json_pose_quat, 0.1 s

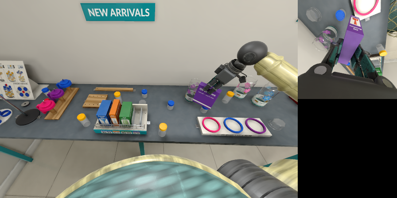R 496 -479 262, 27 16 -95, -56 83 -2, 33. Base. Camera 127 -28 682, 66 -18 -73, -26 -96 0
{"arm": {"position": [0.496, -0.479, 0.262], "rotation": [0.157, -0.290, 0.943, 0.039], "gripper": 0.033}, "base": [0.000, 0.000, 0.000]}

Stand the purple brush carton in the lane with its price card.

{"arm": {"position": [0.503, -0.428, 0.264], "rotation": [0.161, -0.231, 0.959, 0.032], "gripper": 0.032}}
